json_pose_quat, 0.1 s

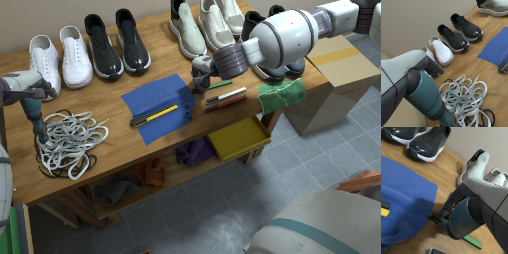R 693 -116 786, 5 -2 -100, 97 -24 5, 13, tips 21 42 154, 29 76 154, 5 75 155. L 730 370 963, 0 1 -100, -90 43 1, 119, tips 22 14 152, 30 -130 154, 6 -130 154. Base. Camera 196 320 1495, 44 -35 -83, -60 -80 1
{"right": {"position": [0.693, -0.116, 0.786], "rotation": [0.021, 0.788, 0.615, 0.013], "gripper": 0.013, "thumb": [0.021, 0.042, 0.154], "index": [0.029, 0.076, 0.154], "middle": [0.005, 0.075, 0.155]}, "left": {"position": [0.730, 0.370, 0.963], "rotation": [0.001, -0.535, 0.845, 0.005], "gripper": 0.119, "thumb": [0.022, 0.014, 0.152], "index": [0.030, -0.130, 0.154], "middle": [0.006, -0.130, 0.154]}, "base": [0.000, 0.000, 0.000]}

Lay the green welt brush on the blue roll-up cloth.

{"right": {"rotation": [0.021, 0.789, 0.614, 0.013], "gripper": 0.004, "thumb": [0.021, 0.048, 0.154], "index": [0.029, 0.072, 0.154], "middle": [0.005, 0.070, 0.155]}}
